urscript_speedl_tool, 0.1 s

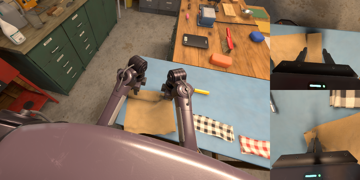R 191 609 315, 0 100 0, -27 0 -96, 4. L 13 556 344, 1 100 5, 27 -5 96, 55. Base. Camera 1517, 0 86 52, 100 0 0

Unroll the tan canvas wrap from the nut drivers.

speedl(in_tool([0.000, 0.000, 0.000, 0.00, 0.00, 0.00]), a=5) # right
rq_move(221) # right
speedl(in_tool([0.000, 0.000, 0.000, 0.00, 0.00, 0.00]), a=5) # left
rq_move(128) # left
set_base([0.000, 0.000, 0.00])
